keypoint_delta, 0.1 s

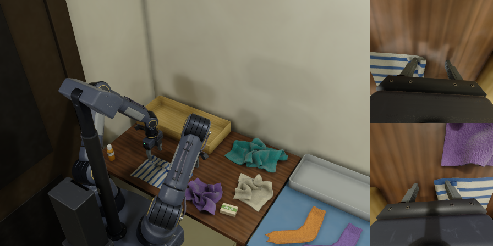R -34 1362 1324, 0 100 1, -58 1 -82, 68. L -226 1361 1459, 0 100 0, 57 -1 82, 72. Base. Camera 1376, -3 63 78, 100 5 0

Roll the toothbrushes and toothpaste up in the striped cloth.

R506501507498500499504501506 L506502507498499498503500505 B500500500
